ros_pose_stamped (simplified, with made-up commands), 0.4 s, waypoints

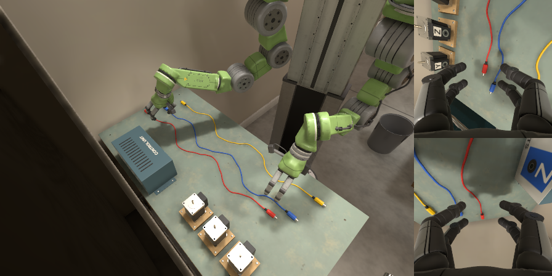R 403 -518 114, 3 -43 -90, 96 -23 14, 60, tips 18 -38 146, 18 38 147, -18 38 147, -18 -38 147. L 454 89 108, 46 -11 -88, -89 -3 -46, 61, tips 18 39 147, 18 -38 147, -18 -38 147, -18 38 147. Base. Camera 844 163 814, -48 -44 -76, -60 79 -8
right_pose: {position: {x: 0.4034, y: -0.5179, z: 0.1137}, orientation: {x: 0.774, y: 0.594, z: -0.122, w: 0.183}}
right_gripper: {position: 0.0600}
right_thumb: {thumb_x: 0.0184, thumb_y: -0.0382, thumb_z: 0.1465}
right_index: {index_x: 0.0184, index_y: 0.0379, index_z: 0.1466}
right_middle: {middle_x: -0.0184, middle_y: 0.0379, middle_z: 0.1466}
right_ring: {ring_x: -0.0184, ring_y: -0.0380, ring_z: 0.1466}
left_pose: {position: {x: 0.4536, y: 0.0895, z: 0.1076}, orientation: {x: -0.688, y: 0.683, z: -0.210, w: 0.126}}
left_gripper: {position: 0.0609}
left_thumb: {thumb_x: 0.0184, thumb_y: 0.0385, thumb_z: 0.1466}
left_index: {index_x: 0.0184, index_y: -0.0384, index_z: 0.1467}
left_middle: {middle_x: -0.0184, middle_y: -0.0384, middle_z: 0.1467}
left_ring: {ring_x: -0.0184, ring_y: 0.0384, ring_z: 0.1467}
base: {forward: 0.0000, left: 0.0000, turn_left: 0.000}

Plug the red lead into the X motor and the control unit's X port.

right_pose: {position: {x: 0.3827, y: -0.6443, z: 0.0755}, orientation: {x: 0.703, y: 0.657, z: -0.130, w: 0.239}}
right_gripper: {position: 0.0606}
right_thumb: {thumb_x: 0.0184, thumb_y: -0.0381, thumb_z: 0.1465}
right_index: {index_x: 0.0184, index_y: 0.0389, index_z: 0.1468}
right_middle: {middle_x: -0.0184, middle_y: 0.0389, middle_z: 0.1468}
right_ring: {ring_x: -0.0184, ring_y: -0.0380, ring_z: 0.1468}
left_pose: {position: {x: 0.4824, y: 0.0817, z: 0.0772}, orientation: {x: -0.631, y: 0.735, z: -0.205, w: 0.138}}
left_gripper: {position: 0.0616}
left_thumb: {thumb_x: 0.0184, thumb_y: 0.0388, thumb_z: 0.1466}
left_index: {index_x: 0.0184, index_y: -0.0388, index_z: 0.1467}
left_middle: {middle_x: -0.0184, middle_y: -0.0388, middle_z: 0.1467}
left_ring: {ring_x: -0.0184, ring_y: 0.0388, ring_z: 0.1467}
base: {forward: -0.0002, left: 0.0000, turn_left: 0.000}
